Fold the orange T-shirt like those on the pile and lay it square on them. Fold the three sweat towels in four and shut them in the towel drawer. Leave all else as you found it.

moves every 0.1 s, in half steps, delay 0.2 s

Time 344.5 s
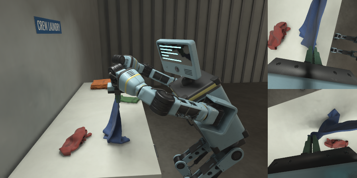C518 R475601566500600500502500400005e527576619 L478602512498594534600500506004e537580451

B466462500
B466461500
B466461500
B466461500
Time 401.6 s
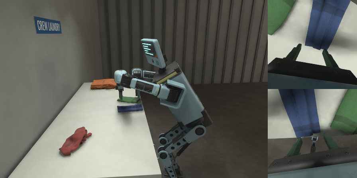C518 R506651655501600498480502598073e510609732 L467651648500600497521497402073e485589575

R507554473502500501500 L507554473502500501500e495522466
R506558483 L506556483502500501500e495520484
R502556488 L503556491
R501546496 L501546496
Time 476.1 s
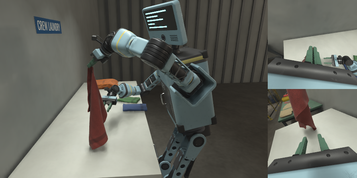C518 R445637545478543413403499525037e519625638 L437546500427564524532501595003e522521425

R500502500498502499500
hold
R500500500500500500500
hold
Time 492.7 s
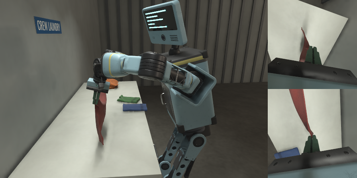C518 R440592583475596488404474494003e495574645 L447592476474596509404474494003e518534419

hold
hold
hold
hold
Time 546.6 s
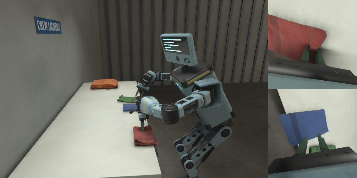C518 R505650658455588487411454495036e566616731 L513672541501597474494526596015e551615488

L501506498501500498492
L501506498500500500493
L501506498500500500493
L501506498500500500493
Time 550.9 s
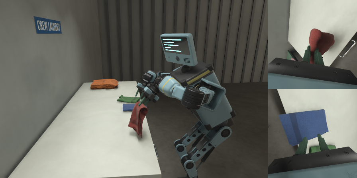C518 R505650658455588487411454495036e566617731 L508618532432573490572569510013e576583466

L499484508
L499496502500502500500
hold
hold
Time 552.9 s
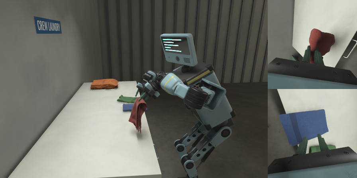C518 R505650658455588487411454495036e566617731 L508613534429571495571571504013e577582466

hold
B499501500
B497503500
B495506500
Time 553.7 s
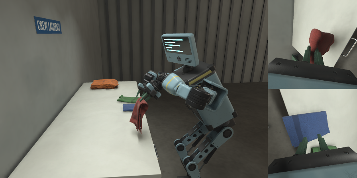C518 R509650654455588487411454495036e570617727 L512613530430571495571571504013e581582462

B481522500
B478525500
B476528500
B474531500
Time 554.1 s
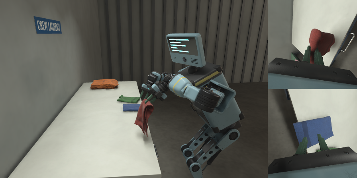C518 R518650645455588487411454495036e579617718 L521613521429571495571571504013e590582453

B472532500
L500500500 B471534499
B470535499
B468536500
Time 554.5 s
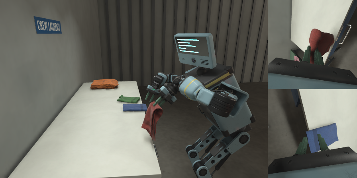C518 R531650632455588487411454495036e592617705 L534613507429571495571571504013e603582439

B467538500
B467539500
B467538500
B467538500
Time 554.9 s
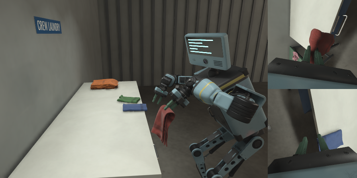C518 R547650616455588487411454495036e608617689 L550613492429571495570571504013e619582424

B468537500
B469537500
B469536500
B470535500
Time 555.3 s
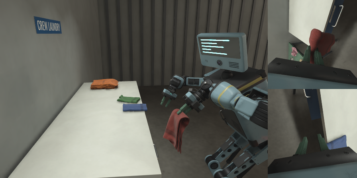C518 R562650600455588487411454495036e623617673 L565613476429571495571571504013e634582408

B471533500
B473531499
B476528499
B478526500
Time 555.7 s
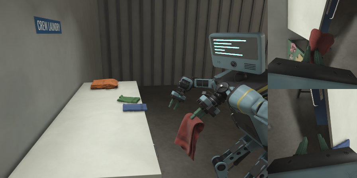C518 R576650586455588487411454495036e637617659 L579613462429571496570571504013e648582394

B480523500
B482520500
B484518500
B487515500
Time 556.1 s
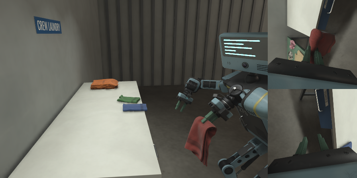C518 R586650576455588488411454495036e647617649 L589613452429571496571571504013e657582384

B491511500
B494507500
B497504500
hold
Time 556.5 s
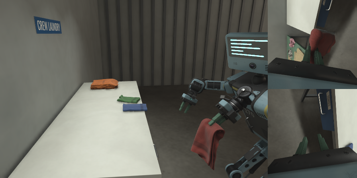C518 R591650571455588488411454495036e652617645 L593613447429571496570571504013e662582379

hold
hold
hold
hold
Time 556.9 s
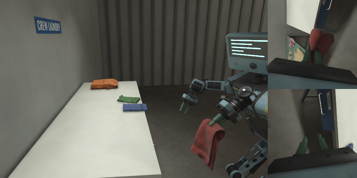C518 R591650571455588487411454495036e652617644 L593613447429571496571571504013e662582379

hold
hold
hold
hold
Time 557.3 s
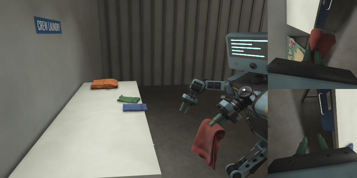C518 R591650571455588487411454495036e652617644 L593613447429571496571571504013e662582379

hold
hold
hold
hold
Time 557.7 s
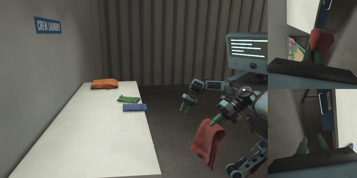C518 R591650571455588487411454495036e652617644 L593613447429571496571571504013e662582379

hold
hold
hold
hold
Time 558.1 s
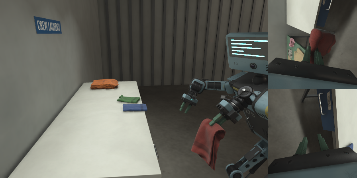C518 R591650571455588487411454495036e652617644 L593613447429571496571571504013e662582379

hold
hold
hold
hold
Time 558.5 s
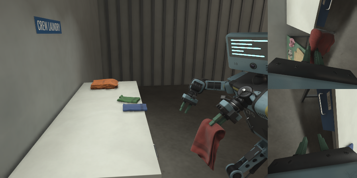C518 R591650571455588487411454495036e652617644 L593613447429571496571571504013e662582379

hold
hold
hold
hold
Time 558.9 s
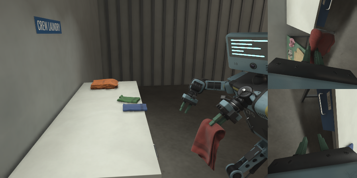C518 R591650571455588487411454495036e652617644 L593613447429571496571571504013e662582379

R495516490500500506500
R487532477499498515503
R480548466499498521500
R474558459500498525500
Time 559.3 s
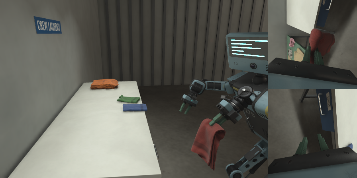C518 R589653569451586487414450494039e651619643 L593613447429571495571571504013e662582379

R469562454499498529500
R467560455499498529500
R464558456499498529500
R462558455498498531504
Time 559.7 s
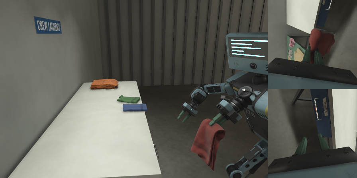C518 R583667560434574486426433493039e649630638 L593613447429571495571571504013e662582379

R460556455498498531500
R459556454500498530500e491554457
R456554455500498530500
R455552457498498531500
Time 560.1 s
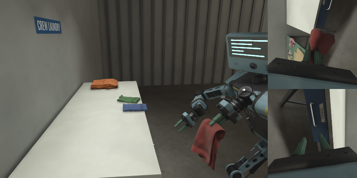C518 R574679550420558485443418492043e647643629 L593613447429571495571571504013e662582379

R453552457497496528500
R449550457495496528503
R447548459493498527500
R444546460494498525500e494542437
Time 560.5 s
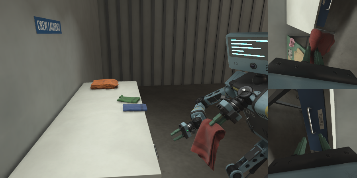C518 R563691540410539482462408492045e647655618 L593613447429571495571571504013e662582379

R441544461496496524500e492534432
R443542464496496524500e494532426
R455532472495498520500e494524437
R468522481496498511500
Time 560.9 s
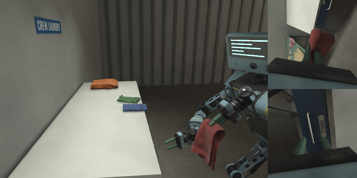C518 R551700531405520478481402495046e646663602 L593613447429571495571571504013e662582379

R482510492498500506500
hold
hold
R499502502500500500500
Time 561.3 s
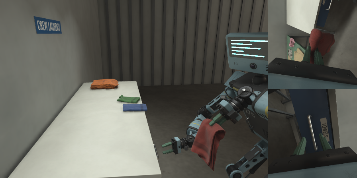C518 R547703529404514477487401497046e645665596 L593613447429571496571571504013e662582379

hold
R500500500
hold
hold
R489502501
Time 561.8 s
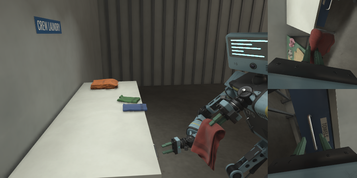C518 R547703529404514477487401497046e645665596 L593613447429571496571571504013e662582379

R475504498500500500497
R464506494
R456508493
R454510493
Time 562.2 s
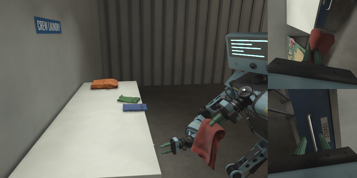C518 R542704528404514477487401497043e643665592 L593613447429571495571571504013e662582379

R455510495
R465508497
R475504498501500498497
R488504498
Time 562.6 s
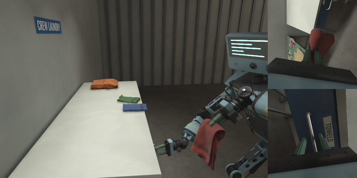C518 R532706527404513477487401497043e638663583 L593613447429571495571571504013e662582379

hold
hold
R499500502500500500482
hold
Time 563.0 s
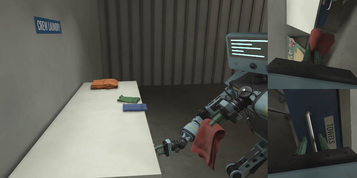C518 R531706527404514477486401497040e637662581 L593613447429571496571571504013e662582379

hold
hold
R502500501500500500478
hold
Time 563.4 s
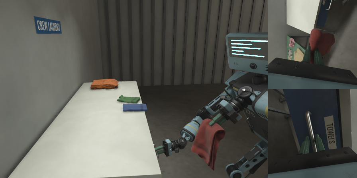C518 R531706527404514477486401497022e637662581 L593613447429571496571571504013e662582379

hold
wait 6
R506504500
R512504502
R518504502502500501500
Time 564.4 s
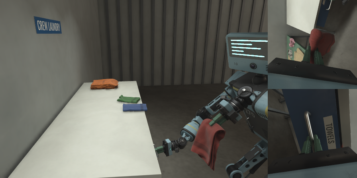C518 R531706527404514477486401498012e637662582 L593613447429571496571571504013e662582379

R525504502
R531504502
R539502503
R545502505
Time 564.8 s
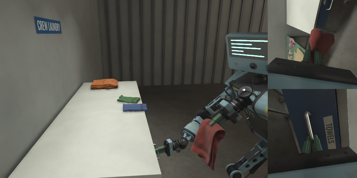C518 R534706527404514477487401498012e640664585 L593613447429571496571571504013e662582379

R549502504
R553502505
R558502505
R559502505
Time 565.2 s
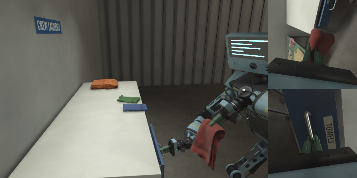C518 R544706528404514477486401498012e645667593 L593613447429571496571571504013e662582379

R559502505
R561502506
R561502506
R561500506
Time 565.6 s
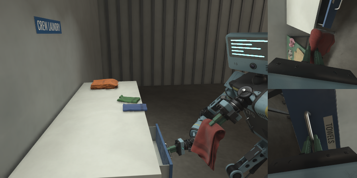C518 R557706528404514477486401497012e652670599 L593613447429571496571571504013e662582379

R561500508
R559500507
R559500507
R557500507
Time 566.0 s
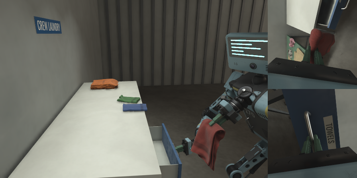C518 R570706529404514477486401497012e660672605 L593613447429571496571571504013e662582379

R554500508
R550500509
R542500508
R533500507
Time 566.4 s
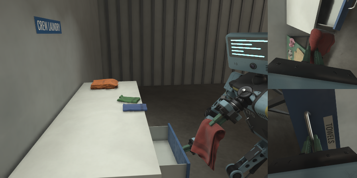C518 R582706530404514477486401497012e666673609 L593613447429571496571571504013e662582379

R523500506
hold
hold
hold
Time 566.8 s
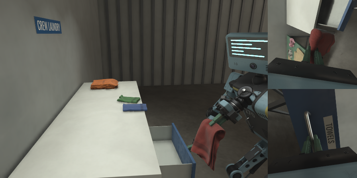C518 R588706530404514477486401497012e669674610 L593613447429571496571571504013e662582379

R504500506
R509500505
R511500504
R514500503
R515500501
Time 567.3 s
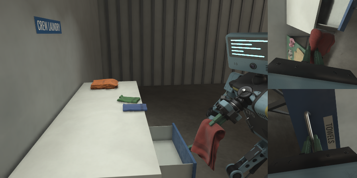C518 R589706530404514477486401497012e670674610 L593613447429571496571571504013e662582379

R516500501
R516500501
R514500503
R512500502
